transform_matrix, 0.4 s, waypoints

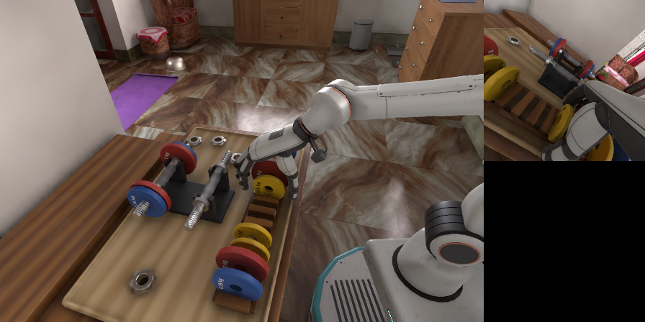R 488 -154 47, 0 1 -100, 95 -31 0, 116, tips 31 -3 177, 30 130 178, 6 138 178, -18 139 173, -40 139 150. Base. Camera 543 379 596, 2 -76 -65, -100 1 -4
matrix: 0.310 0.951 0.002 0.488 0.951 -0.310 0.009 -0.154 0.009 -0.002 -1.000 0.047; gripper: 0.116; thumb: 0.031 -0.003 0.177; index: 0.030 0.130 0.178; middle: 0.006 0.138 0.178; ring: -0.018 0.139 0.173; little: -0.040 0.139 0.150
base: 0.000 0.000 0.000

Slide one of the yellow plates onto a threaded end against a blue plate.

matrix: 0.300 0.954 0.000 0.488 0.954 -0.300 0.009 -0.154 0.008 -0.003 -1.000 0.046; gripper: 0.102; thumb: 0.032 0.014 0.178; index: 0.030 0.119 0.179; little: -0.039 0.140 0.150
